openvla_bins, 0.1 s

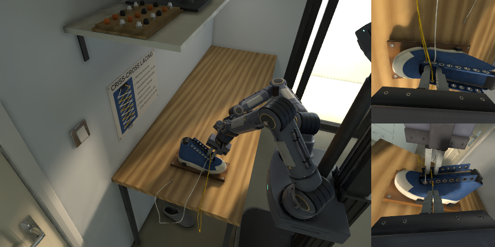R 156 110 1307, -56 79 -24, -79 -60 -14, 2. L 127 161 1242, -34 62 70, -87 -49 2, 13. Base. Camera 1047, 0 -76 -65

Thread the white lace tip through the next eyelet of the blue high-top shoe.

135 112 131 136 136 124 7 128 128 128 128 128 128 29 128 128 128
